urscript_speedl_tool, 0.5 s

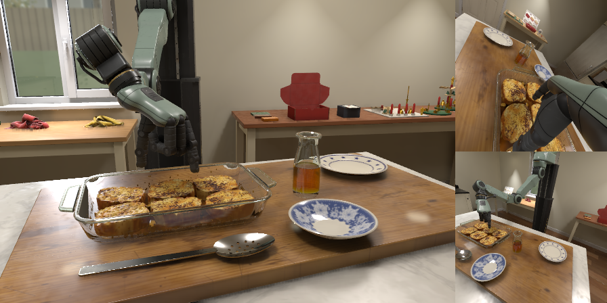R -127 215 700, 1 100 0, 95 -1 -32, 71, tips 20 -5 149, 20 118 150, 8 53 90, -14 48 80. Camera 331, 0 27 96, 100 1 0

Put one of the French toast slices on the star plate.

speedl(in_tool([0.013, 0.004, 0.068, -0.01, -0.01, 0.04]), a=5)
rq_move(96)
set_thumb([0.000, 0.000, 0.000])
set_index([0.000, 0.000, 0.000])
set_middle([0.000, 0.000, 0.000])
set_ring([0.000, 0.000, 0.000])
